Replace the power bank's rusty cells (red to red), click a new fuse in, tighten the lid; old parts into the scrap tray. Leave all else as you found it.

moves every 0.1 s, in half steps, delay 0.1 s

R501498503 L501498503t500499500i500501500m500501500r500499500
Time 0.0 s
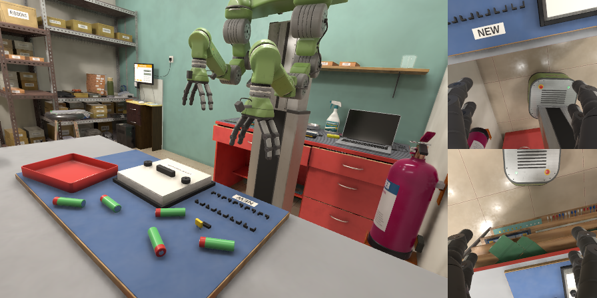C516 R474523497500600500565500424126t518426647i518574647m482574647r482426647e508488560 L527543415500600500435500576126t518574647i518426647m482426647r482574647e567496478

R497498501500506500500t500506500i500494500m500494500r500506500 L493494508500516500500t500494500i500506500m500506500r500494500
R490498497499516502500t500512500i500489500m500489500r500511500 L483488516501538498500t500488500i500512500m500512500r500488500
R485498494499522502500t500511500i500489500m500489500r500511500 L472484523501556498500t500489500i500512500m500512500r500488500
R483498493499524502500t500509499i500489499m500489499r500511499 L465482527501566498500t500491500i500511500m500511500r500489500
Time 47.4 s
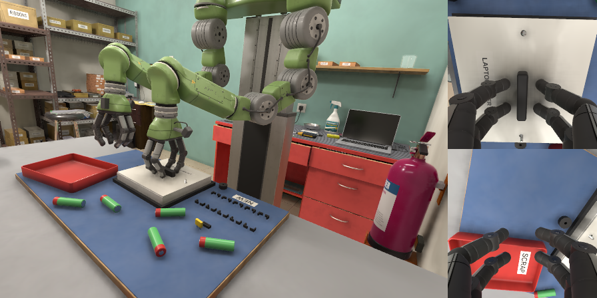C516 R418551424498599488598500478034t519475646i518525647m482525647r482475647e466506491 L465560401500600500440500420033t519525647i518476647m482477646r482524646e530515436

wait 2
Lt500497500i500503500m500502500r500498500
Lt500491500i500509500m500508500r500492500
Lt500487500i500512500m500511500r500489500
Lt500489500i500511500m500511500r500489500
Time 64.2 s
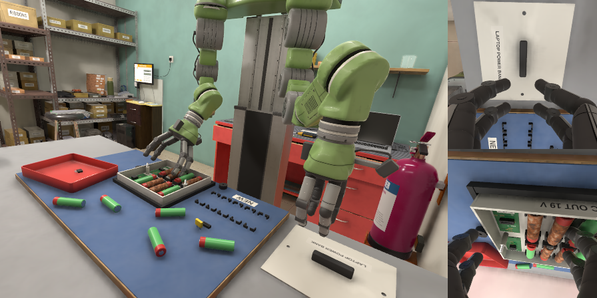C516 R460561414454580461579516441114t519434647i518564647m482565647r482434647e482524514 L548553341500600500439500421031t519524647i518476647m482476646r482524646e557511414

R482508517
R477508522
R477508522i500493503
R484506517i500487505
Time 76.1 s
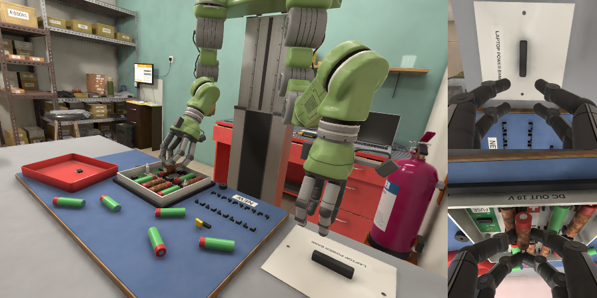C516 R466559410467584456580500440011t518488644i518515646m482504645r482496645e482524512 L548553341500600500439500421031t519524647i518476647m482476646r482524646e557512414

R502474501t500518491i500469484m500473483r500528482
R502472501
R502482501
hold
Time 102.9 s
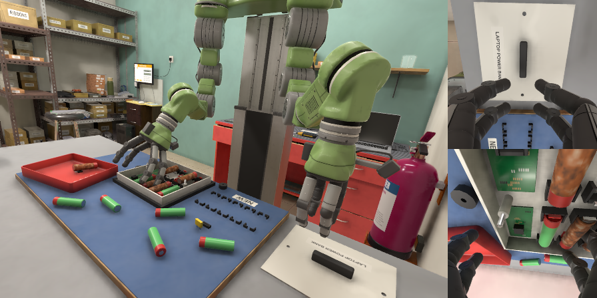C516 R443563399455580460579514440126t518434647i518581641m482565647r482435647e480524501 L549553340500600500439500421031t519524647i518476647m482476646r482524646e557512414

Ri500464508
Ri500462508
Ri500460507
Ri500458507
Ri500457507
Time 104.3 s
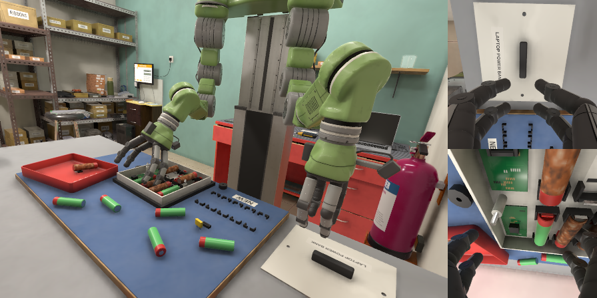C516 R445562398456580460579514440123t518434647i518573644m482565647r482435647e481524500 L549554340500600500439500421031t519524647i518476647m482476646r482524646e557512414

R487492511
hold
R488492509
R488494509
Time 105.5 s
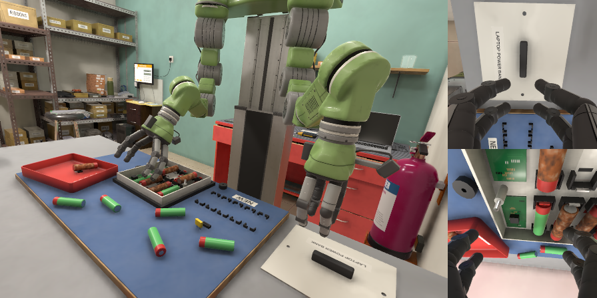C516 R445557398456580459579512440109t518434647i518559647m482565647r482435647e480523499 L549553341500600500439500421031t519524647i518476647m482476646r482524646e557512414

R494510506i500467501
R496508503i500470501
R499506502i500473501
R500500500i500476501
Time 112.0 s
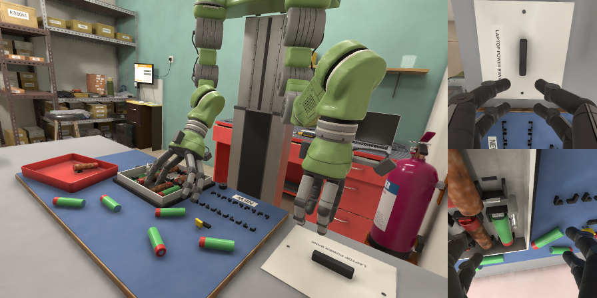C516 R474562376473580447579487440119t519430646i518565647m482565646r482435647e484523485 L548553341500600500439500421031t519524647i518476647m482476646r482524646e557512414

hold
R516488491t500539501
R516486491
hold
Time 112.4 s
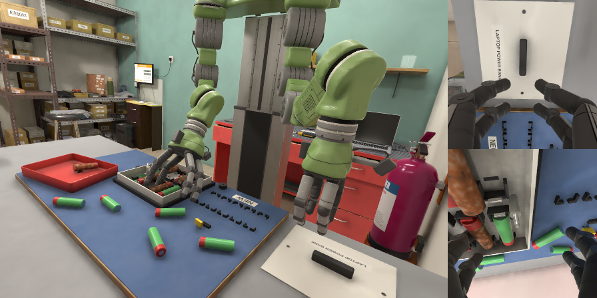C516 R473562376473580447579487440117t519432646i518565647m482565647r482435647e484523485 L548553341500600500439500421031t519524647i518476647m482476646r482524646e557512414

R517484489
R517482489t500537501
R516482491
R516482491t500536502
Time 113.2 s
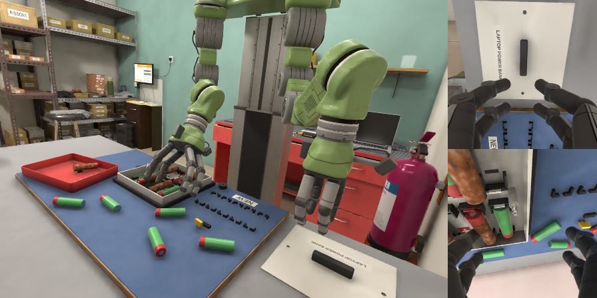C516 R473559376473580446579487440113t518436647i518565647m482565646r482435647e484523485 L548553341500600500439500421031t519524647i518476647m482476646r482524646e557512414

R503500499t501526501
R498506504t501515501
R494498506t501505501
R493490508t501500501
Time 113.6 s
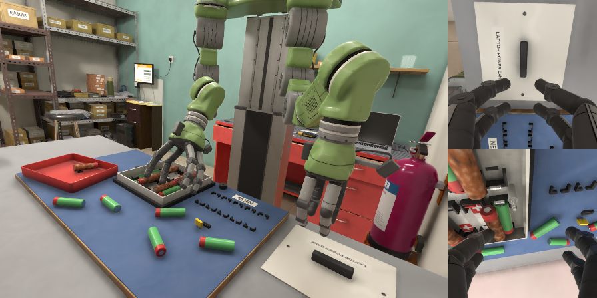C516 R473557376473580446579486440093t518456649i518565647m482565646r482435647e484522485 L549553341500600500439500421031t519524647i518476647m482476646r482524646e557512414

R494476506t501494500
R494466506t501488499
R497472505t500482498
Rt499484498
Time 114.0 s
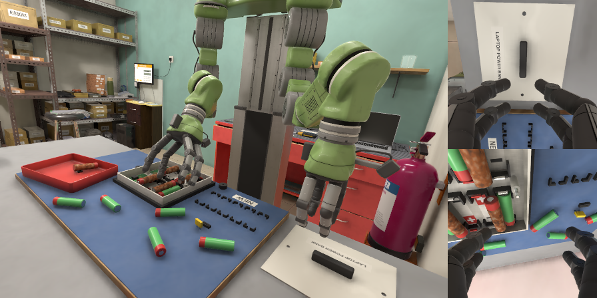C516 R472553377474580446579485440098t519452649i518565647m482565646r482435647e484522486 L549553340500600500439500421031t519524647i518476647m482476646r482524646e557512414

R499496502t499489498
hold
Rt500498499
hold
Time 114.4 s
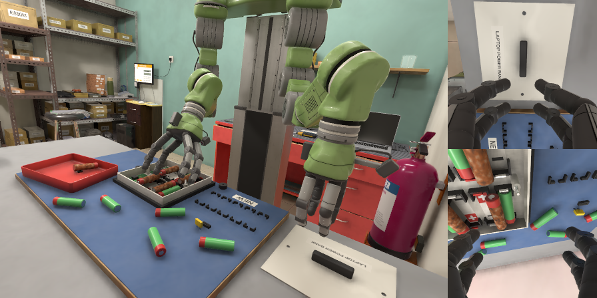C516 R472552377474580445579484440114t518435647i518565647m482565646r482435647e483522486 L548553341500600500439500421031t519524647i518476647m482476646r482524646e557512414

R500500504501500498500t500507500i500495500m500494500r500505500
R497500505506498494500t500513500i500489500m500488500r500511500
R497500505509498491500t500511500i500488500m500488500r500511500
R497500505509498491500t500507500i500488500m500488500r500511500
R496500507507498490500t500503500i500488500m500488500r500511500
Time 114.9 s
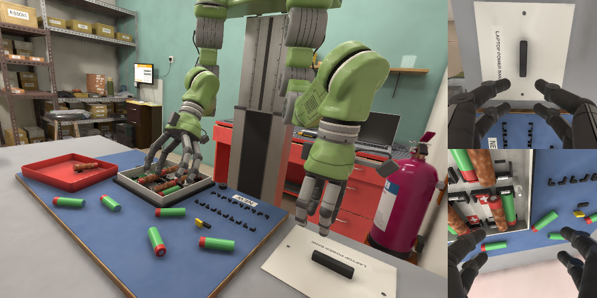C516 R472552378478583448579484440095t518446647i518556647m482556647r482443647e483521485 L548553341500600500439500421031t519524647i518476647m482476646r482524646e557512414

R496502507507498490500t500503500i500488500m500488500r500512500
R496502507509496491500t500505500i500488500m500488500r500512500
R496500507509496491500t500507500i500488500m500488500r500512500
R497498505509498491500t500509500i500488500m500488500r500512500
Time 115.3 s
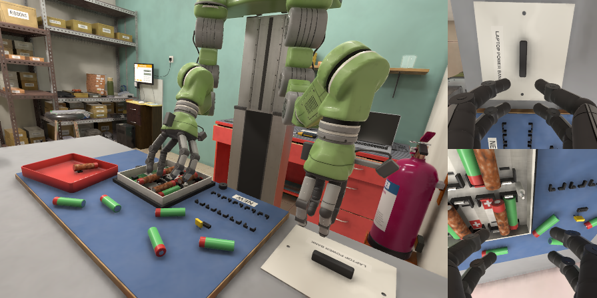C516 R471553379483586453578482440079t518449647i518545647m482544646r482455647e482520482 L548553341500600500439500421031t519524647i518476647m482476646r482524646e557512414

R497500505509498491500t500509500i500488500m500488500r500512500
R496502507509498491500t500509500i500488500m500488500r500512500
R496502507507498490500t500512500i500488500m500488500r500512500
R497502505507498490500t500512500i500495500m500495500r500506500
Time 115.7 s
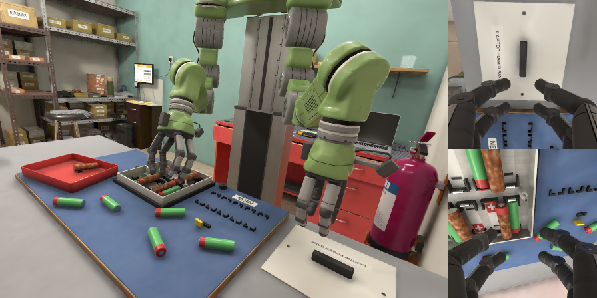C516 R471553380491591459578481441052t518461647i518529647m482528647r482470647e480518480 L548553341500600500439500421031t519524647i518476647m482476646r482524646e557512414

R495500504509498491500t500512500i500495500m500495500r500506500
R496500507509498491500t500509500i500499500m500499500r500501500
R496500507509496491500t500511497i500481494m500481494r500519494
R496502507509496491500t500502500i500498500m500499500r500502500
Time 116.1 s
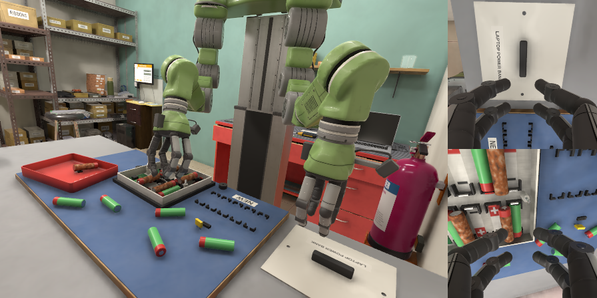C516 R470554381498594465578480441031t518475647i518522647m482521647r482478647e479516477 L548553341500600500439500421031t519524647i518476647m482476646r482524646e557512414

R495500504507498490500t500505499i500494499m500495499r500506499
R496502507507498490500t500500501i500507502m500508502r500493502
R496504507509498491500i500505501m500505501
R497502505509496491500t500499501
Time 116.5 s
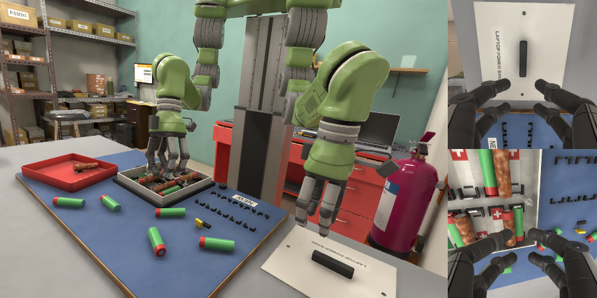C516 R470555382505596471578478441018t518481646i518515645m482516645r482484646e477514474 L548553341500600500439500421031t519524647i518476647m482476646r482524646e557512414

R495502504509496491500m500502501
R494504506510498490500
R496502507510498490500
R496502507509496491500
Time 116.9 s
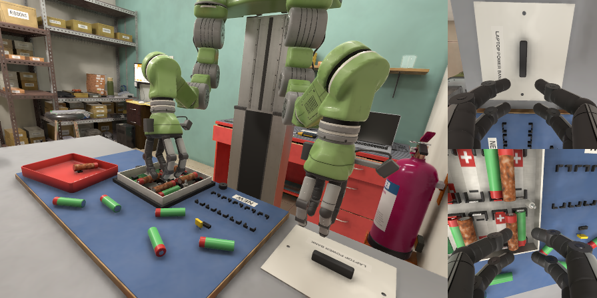C516 R469556383512597478578477441024t518480647i518520646m482520647r482480646e475512470 L548553341500600500439500421031t519524647i518476647m482476646r482524646e557512414

R496502507509496491500
R496502507507498492500
Re495484493
hold
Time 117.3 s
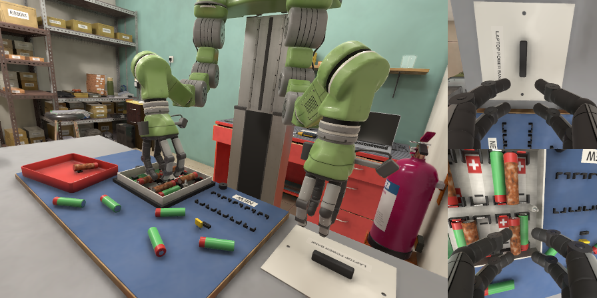C516 R469556384519597485577476441024t518480647i518520646m482520647r482480646e472510467 L548553341500600500439500421031t519524647i518476647m482476646r482524646e557512414

hold
hold
R498510504
R498520504
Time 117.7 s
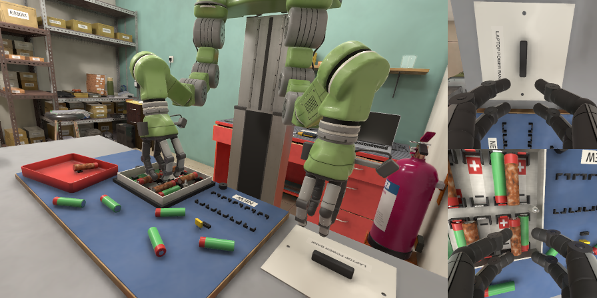C516 R469556384519597485577476441024t518480647i518520646m482520647r482480646e472509467 L548553341500600500439500421031t519524647i518476647m482476646r482524646e557512414

R498524504
R499524502
R499520502
R501512503
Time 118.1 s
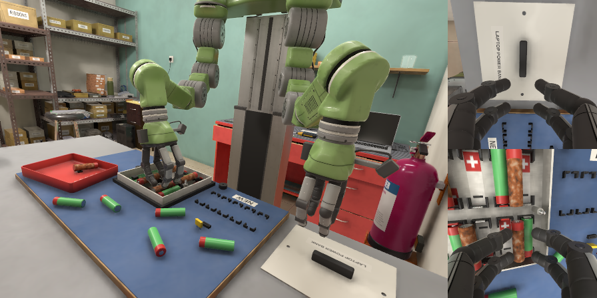C516 R468562384519597485577476441024t518480647i518520646m482520647r482480646e472511468 L548553341500600500439500421031t519524647i518476647m482476646r482524646e557512414

R504506500
R508502498
R510498494
R510496494
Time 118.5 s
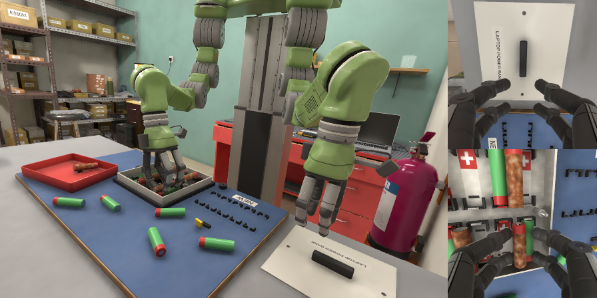C516 R469564383519597485577476441024t518479647i518520646m482520647r482480646e473512468 L548553341500600500439500421031t519524647i518476647m482476646r482524646e557512414

Rr500501500
hold
Rr500502500
hold
Rt500504500i500498500m500497500r500501500
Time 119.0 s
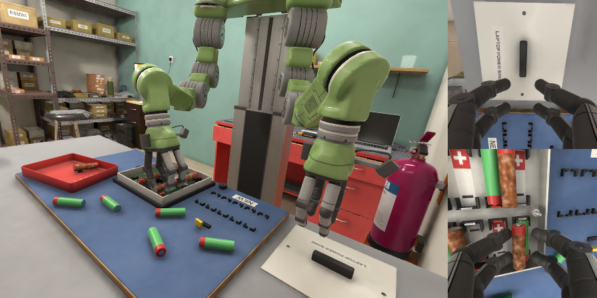C516 R470563382519597485577476441024t518479647i518520646m482520647r482478647e473511467 L548553341500600500439500421031t519524647i518476647m482476646r482524646e557512414

Rt500506500i500492500m500495500
R501498503i500496500m500495500
Rt500501499i500495500m500495500
R501498503i500495500m500495500
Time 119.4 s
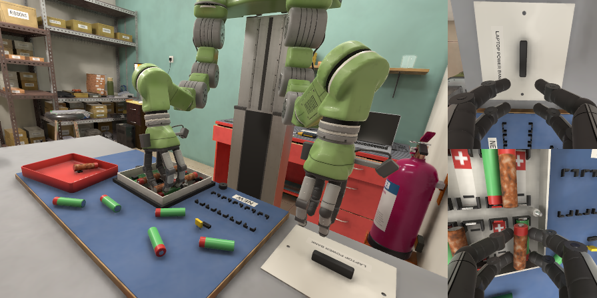C516 R470563382519597485577476441017t518482648i518515646m482516647r482479647e473511467 L548553341500600500439500421031t519524647i518476647m482476646r482524646e557512414

R498498504t500505498i500497499m500497499r500504499
Rt500510497i500491496m500491496r500511496
R498496504t500511497i500491496m500491496r500512496
R498494504t500510497i500488495m500490496
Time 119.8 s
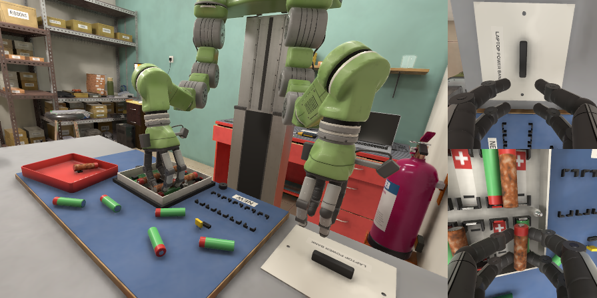C516 R470563382519597485577476441013t518484646i518514646m482512646r482482646e473511467 L549553340500600500439500421031t519524647i518476647m482476646r482524646e557512414

R498492504i500486494m500489495r500511496
R498488504t500510496i500485493m500487494r500512496
R498482504t500511496i500484493m500486494r500513496
R501478503t500512495i500483493m500486494r500515495
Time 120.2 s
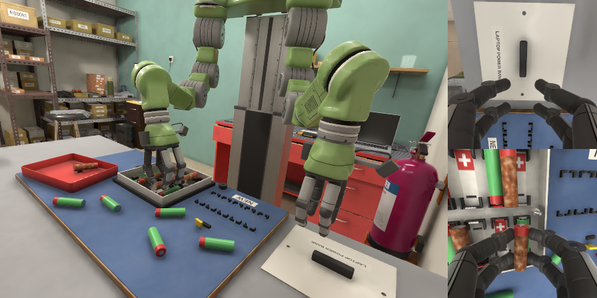C516 R470561383519597485577476441012t518485646i518513646m482511645r482482646e473511467 L548553341500600500439500421031t519524647i518476647m482476646r482524646e557512414

R501470503t500513495i500482492m500485493r500516494
R499462502t500514494i500481491m500484492r500517493
R499472502
hold
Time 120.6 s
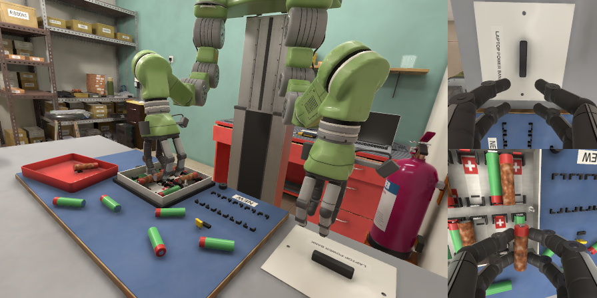C516 R470556383519597485577476441012t518485646i518513646m482511645r482483646e473509467 L548553341500600500439500421031t519524647i518476647m482476646r482524646e557512414

hold
hold
R477492506502496501500
R450488509504494505500
R423490513505492507500
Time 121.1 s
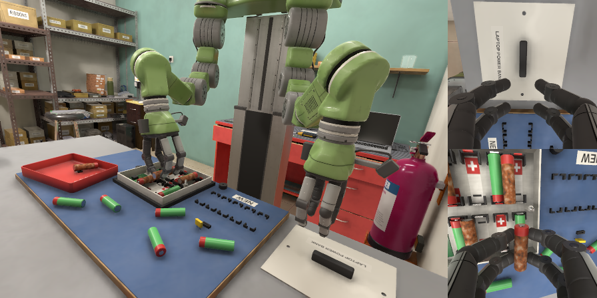C516 R468554383519597486578476442012t518485646i518513646m482511645r482483645e472508466 L548553341500600500439500421031t519524647i518476647m482476646r482524646e557512414

R407496513506488510500
R398496513506488510500
R399498514506488510500
R398498516506488510500
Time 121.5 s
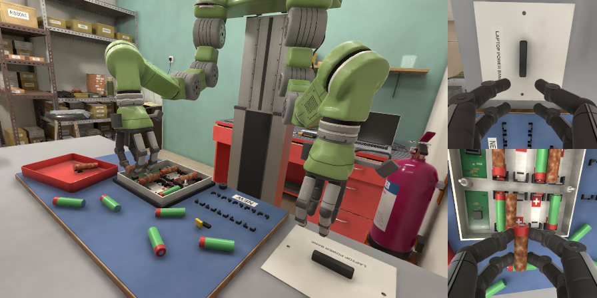C516 R452553385515598491583483447012t518485646i518513646m482511645r482483645e465503463 L548553341500600500439500421031t519524647i518476647m482476646r482524646e557512414

R398498516505488512500
R399496514505488512500
R401498515505488512500
R404502514503488511500
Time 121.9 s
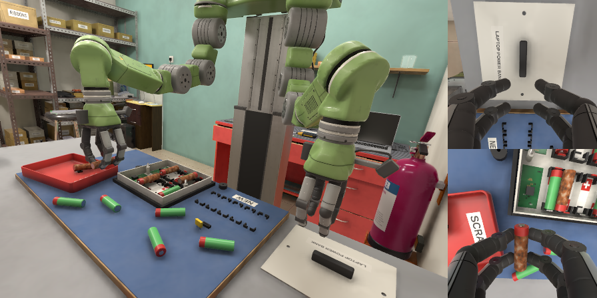C516 R430553387508600496588491454012t518485646i518513646m482511645r482483645e456498459 L548553341500600500439500421031t519524647i518476647m482476646r482524646e557512414

R411510513503490511500e460470485 Le499502497
R435530511502494508500
R465548506500496504500
R486554504
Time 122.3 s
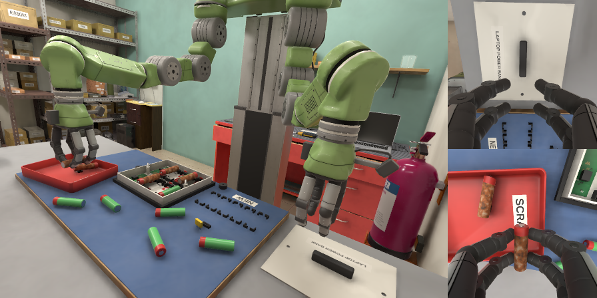C516 R409555390502600500592498461012t518485646i518513646m482511645r482483645e448493456 L548553341500600500439500421031t519524647i518476647m482476646r482524646e557512414

R498544504499500502500m500485493r500516494
R503524504
hold
hold
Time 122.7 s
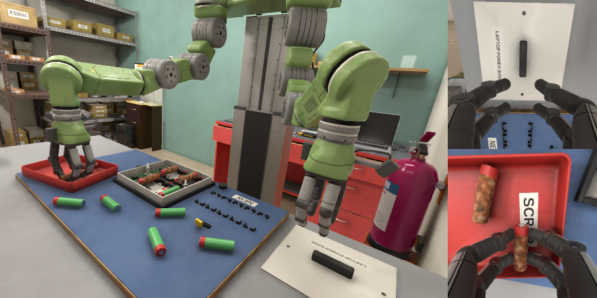C516 R406566390500600500593500462012t518485646i518513646m482511645r482483645e447495456 L548553341500600500439500421031t519524647i518476647m482476646r482524646e557512414

hold
hold
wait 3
R502502501t500507497i500490496m500492497r500508497
Rt499500500i500499500m500499500r500501500
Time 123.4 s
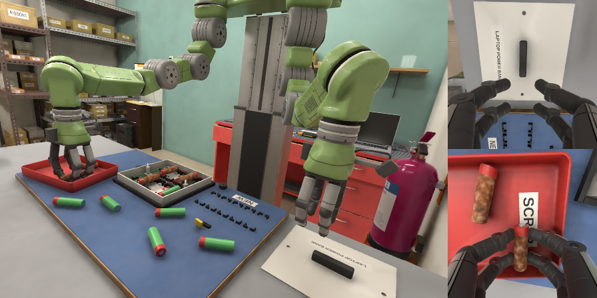C516 R407566390500600500593500462012t518485646i518513646m482511645r482483645e447496456 L548553341500600500439500421031t519524647i518476647m482476646r482524646e557512414

R503496504t500499500i500501500m500501500r500499500
R501488503t500499500i500501500m500501500r500499500
R501478503t500498500i500502500m500502500r500498500
R504468505r500498500
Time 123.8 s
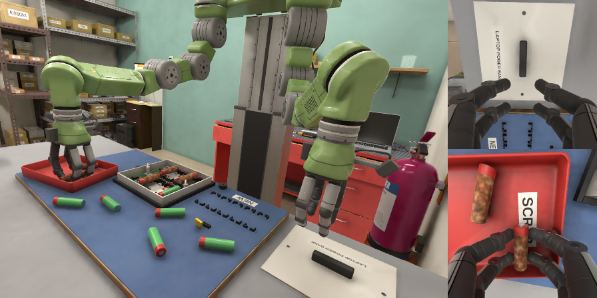C516 R407565390500600500593500462016t518483647i518515646m482513646r482481646e447496456 L548553341500600500439500421031t519524647i518476647m482476646r482524646e557512414

R524460506503504504500i500502500
R551458507503508506500t500499500i500502500m500503500
R582472508505512512500i500503500m500504500r500501500
R603488510507516513500m500504500
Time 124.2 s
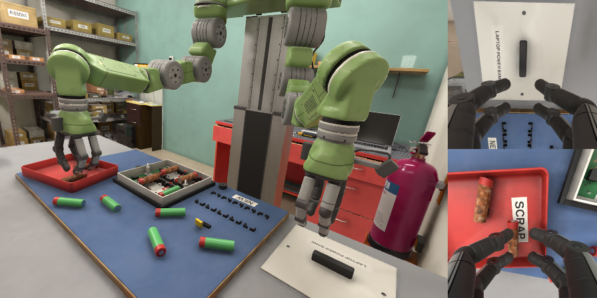C516 R412558391498600501592502460020t518481647i518517646m482515646r482479646e452496458 L548553341500600500439500421031t519524647i518476647m482476646r482524646e557512414

R614496512509518514500t500499500m500503501
R616498513509518514500
R614498512509518512500r500500501
R606498510509516512500i500501500m500501500
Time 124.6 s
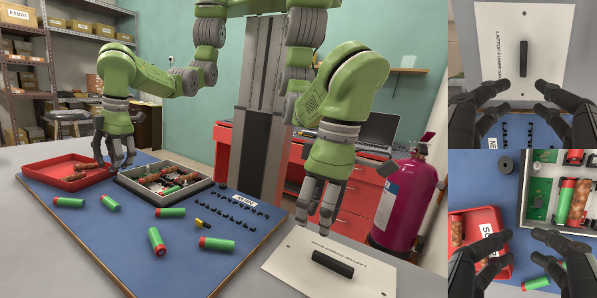C516 R435556393487599506585514449023t518480647i518519646m482519646r482480646e466501462 L549553341500600500439500421031t519524647i518476647m482476646r482524646e557512414

R587500508509512509500
R564504507506510506500
R536504506503506504500
R512502504502502501500
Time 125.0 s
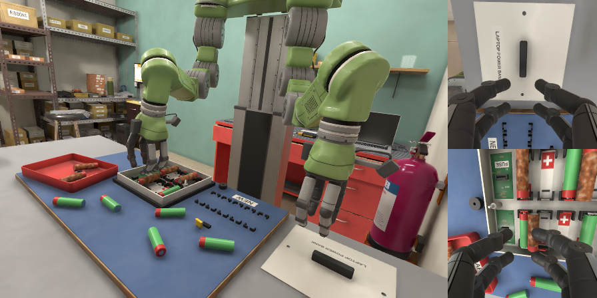C516 R453556394481597513578523442024t518480647i518520646m482520647r482480647e475502462 L549553340500600500439500421031t519524647i518476647m482476646r482524646e557512414

hold
R498498504
R498500504
R499508502
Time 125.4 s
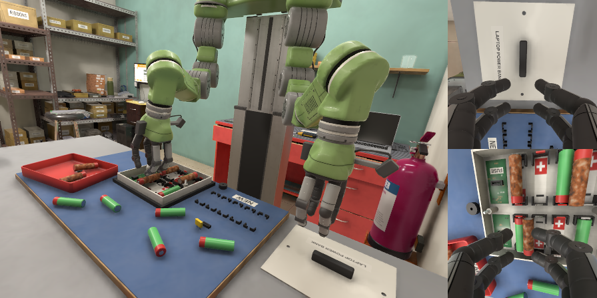C516 R455556395481597514577524442024t518480647i518520646m482520647r482480647e476502462 L548553341500600500439500421031t519524647i518476647m482476646r482524646e557512414

R498518499
R497526501
R499524502
R499520502
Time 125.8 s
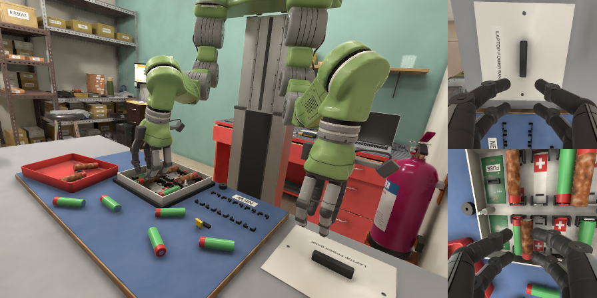C516 R455560394481597515578524442024t518480647i518520646m482520647r482480647e476504462 L548553341500600500439500421031t519524647i518476647m482476646r482524646e557512414

R498512504
R496506507
R493502510
R490500510
